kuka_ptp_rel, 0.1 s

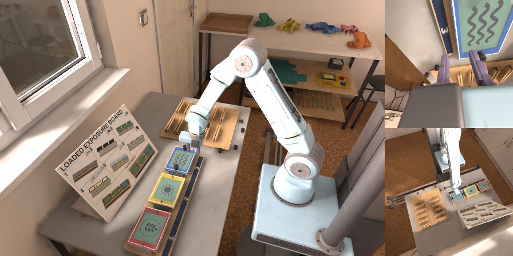R joints 13 33 4 123 -12 27 -103, 475 -73 849, 1 0 -100, 100 2 1, 35. Torso joints 490. Base. Camera 244 689 1665, 24 -72 -65, -95 -30 -1

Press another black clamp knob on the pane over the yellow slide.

PTP_REL {A1 4.16, A2 -0.45, A3 0.27, A4 1.58, A5 -0.67, A6 -0.58, A7 -2.93}
